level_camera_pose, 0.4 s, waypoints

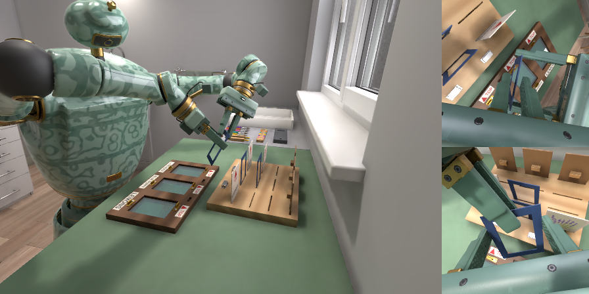R 0 222 677, 70 70 17, 24 0 -97, 75. L 17 202 684, -36 81 -46, -85 -49 -20, 16. Base. Camera 377, 1 34 94, 100 -2 0
R500556419570570517524500403075 L504551421464581454415451480016 B500500500

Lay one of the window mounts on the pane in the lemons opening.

R500556419570570517524500403072 L506548423464581454415451480016
